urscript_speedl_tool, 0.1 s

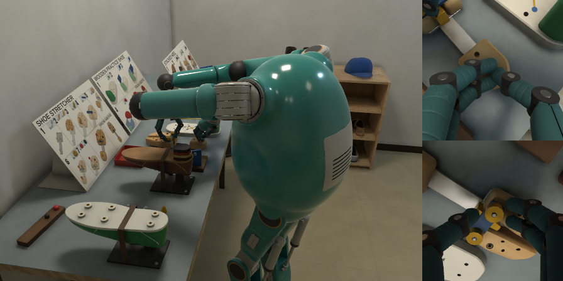R -178 780 1475, 1 100 -1, -92 0 -38, 30, tips 0 -24 145, 12 23 147, -12 23 147. L -41 773 1453, -29 82 49, 86 0 50, 0, tips 0 6 145, 12 -3 146, -12 -2 145. Base. Camera 834, 0 48 88, 100 0 0

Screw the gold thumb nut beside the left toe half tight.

speedl(in_tool([-0.003, 0.002, 0.006, -0.01, 0.04, -1.68]), a=5) # right
rq_move(196) # right
set_thumb([0.000, 0.000, 0.000]) # right
set_index([0.000, 0.000, 0.000]) # right
set_middle([0.000, 0.000, 0.000]) # right
speedl(in_tool([0.000, 0.000, 0.000, 0.00, 0.00, 0.00]), a=5) # left
rq_move(255) # left
set_thumb([0.000, 0.000, 0.000]) # left
set_index([0.000, 0.000, 0.000]) # left
set_middle([0.000, 0.000, 0.000]) # left
set_base([0.000, 0.000, 0.00])
